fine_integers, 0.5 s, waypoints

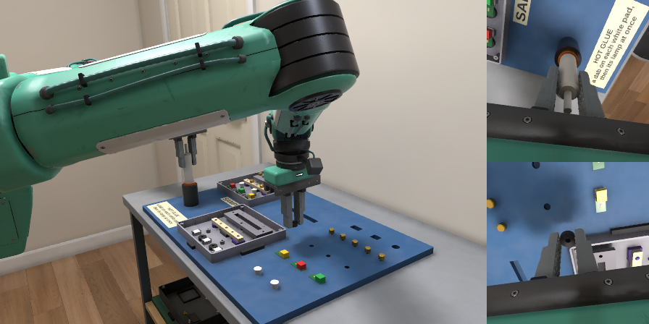R 614 -133 70, 1 0 -100, -100 -3 -1, 18. L 518 210 136, 1 -1 -100, -98 -17 0, 23. Base. Camera 156 -785 438, 45 85 -28, 87 -48 -5
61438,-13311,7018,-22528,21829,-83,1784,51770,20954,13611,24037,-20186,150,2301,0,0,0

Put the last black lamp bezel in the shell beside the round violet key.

48920,821,7050,-22536,21837,-55,0,51797,21018,13605,24038,-20186,165,9,-9,0,0
